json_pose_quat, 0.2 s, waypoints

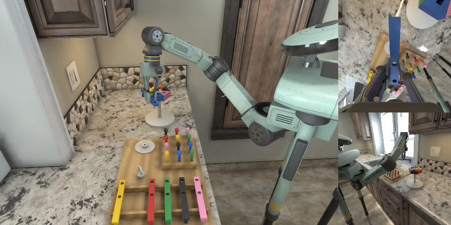R 668 226 246, -4 20 -98, -49 -86 -15, 19. Base. Camera 146 832 654, 49 -70 -52, -82 -57 -2
{"arm": {"position": [0.668, 0.226, 0.246], "rotation": [0.091, -0.963, 0.251, 0.045], "gripper": 0.019}, "base": [0.000, 0.000, 0.000]}

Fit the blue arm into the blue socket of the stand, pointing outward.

{"arm": {"position": [0.685, 0.195, 0.246], "rotation": [0.069, -0.928, 0.361, 0.055], "gripper": 0.009}}
